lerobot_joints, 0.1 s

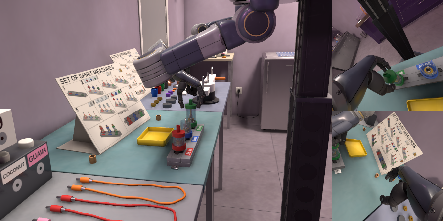R joints 90 92 -101 120 91 -43 -7, 393 -268 183, 0 0 -100, 82 57 0, 53, tips 15 13 124, 24 80 125, 6 81 125, -10 40 66, -22 39 59. L joints 9 68 -86 85 105 -93 -90, 301 -34 125, 0 1 -100, 97 24 0, 47, tips 15 -16 125, 24 -77 125, 6 -78 126, -10 -42 56, -22 -41 51. Torso joints 658. Base. Camera 98 1115 447, 24 -93 -28, -97 -24 -4
{"right_j1.pos": 90.1, "right_j2.pos": 92.2, "right_j3.pos": -100.7, "right_j4.pos": 120.2, "right_j5.pos": 90.5, "right_j6.pos": -42.7, "right_j7.pos": -6.5, "right_grip.pos": 55, "right_thumb_x.pos": 14.7, "right_thumb_y.pos": 12.9, "right_thumb_z.pos": 124.0, "right_index_x.pos": 24.1, "right_index_y.pos": 80.4, "right_index_z.pos": 125.3, "right_middle_x.pos": 6.1, "right_middle_y.pos": 80.9, "right_middle_z.pos": 125.3, "right_ring_x.pos": -9.9, "right_ring_y.pos": 40.2, "right_ring_z.pos": 66.1, "right_little_x.pos": -21.6, "right_little_y.pos": 39.3, "right_little_z.pos": 59.3, "left_j1.pos": 9.0, "left_j2.pos": 67.9, "left_j3.pos": -85.6, "left_j4.pos": 84.9, "left_j5.pos": 104.5, "left_j6.pos": -92.8, "left_j7.pos": -89.8, "left_grip.pos": 49, "left_thumb_x.pos": 14.7, "left_thumb_y.pos": -15.8, "left_thumb_z.pos": 124.6, "left_index_x.pos": 24.4, "left_index_y.pos": -77.4, "left_index_z.pos": 125.3, "left_middle_x.pos": 5.6, "left_middle_y.pos": -77.6, "left_middle_z.pos": 125.8, "left_ring_x.pos": -9.8, "left_ring_y.pos": -42.4, "left_ring_z.pos": 56.4, "left_little_x.pos": -21.8, "left_little_y.pos": -41.3, "left_little_z.pos": 51.2, "t1.pos": 657.7, "forward.pos": 0.0, "left.pos": 0.0, "turn_left.pos": 0.0}

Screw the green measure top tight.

{"right_j1.pos": 90.1, "right_j2.pos": 92.2, "right_j3.pos": -100.6, "right_j4.pos": 120.2, "right_j5.pos": 90.5, "right_j6.pos": -42.7, "right_j7.pos": -6.4, "right_grip.pos": 55, "right_thumb_x.pos": 14.5, "right_thumb_y.pos": 12.2, "right_thumb_z.pos": 124.1, "right_index_x.pos": 24.2, "right_index_y.pos": 80.9, "right_index_z.pos": 125.3, "right_middle_x.pos": 6.1, "right_middle_y.pos": 80.8, "right_middle_z.pos": 125.3, "right_ring_x.pos": -9.9, "right_ring_y.pos": 40.2, "right_ring_z.pos": 66.3, "right_little_x.pos": -21.0, "right_little_y.pos": 38.9, "right_little_z.pos": 59.3, "left_j1.pos": 16.1, "left_j2.pos": 65.9, "left_j3.pos": -86.4, "left_j4.pos": 91.5, "left_j5.pos": 101.7, "left_j6.pos": -84.1, "left_j7.pos": -75.1, "left_grip.pos": 54, "left_thumb_x.pos": 14.7, "left_thumb_y.pos": -12.6, "left_thumb_z.pos": 124.5, "left_index_x.pos": 24.4, "left_index_y.pos": -80.4, "left_index_z.pos": 125.3, "left_middle_x.pos": 5.6, "left_middle_y.pos": -80.5, "left_middle_z.pos": 125.7, "left_ring_x.pos": -9.8, "left_ring_y.pos": -40.4, "left_ring_z.pos": 63.4, "left_little_x.pos": -20.8, "left_little_y.pos": -39.3, "left_little_z.pos": 57.2, "t1.pos": 657.5, "forward.pos": -0.2, "left.pos": 0.0, "turn_left.pos": 0.0}
